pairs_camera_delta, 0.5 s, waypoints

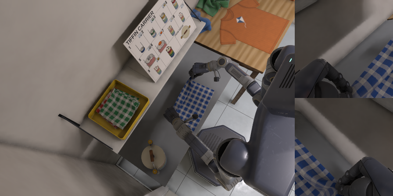R 305 -141 1461, -15 37 92, -98 -20 -8, 0, tips 15 46 125, 24 50 126, 5 53 126, -10 43 56, -22 41 51. L 159 92 1393, 9 5 100, 59 80 -9, 0, tips 17 -38 125, 23 -46 124, 8 -49 126, -10 -43 56, -22 -41 51. Base. Camera 1484, -13 -34 -93

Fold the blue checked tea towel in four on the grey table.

R: position x=+34 y=+26 z=+15 rotation rx=+0.5 ry=-2.7 rz=+1.1 thumb thumb_x=+2 thumb_y=+20 thumb_z=-8 index index_x=-3 index_y=-8 index_z=-3 middle middle_x=+0 middle_y=-11 middle_z=-6 ring ring_x=+0 ring_y=+0 ring_z=+0 little little_x=+0 little_y=+0 little_z=+0 | L: position x=+41 y=+29 z=+12 rotation rx=+2.1 ry=-1.9 rz=-0.3 thumb thumb_x=+0 thumb_y=-19 thumb_z=-7 index index_x=-2 index_y=+6 index_z=-3 middle middle_x=-2 middle_y=+10 middle_z=-6 ring ring_x=+0 ring_y=+0 ring_z=+0 little little_x=+0 little_y=+0 little_z=+0 | base forward=+0 left=+0 turn_left=+0.0
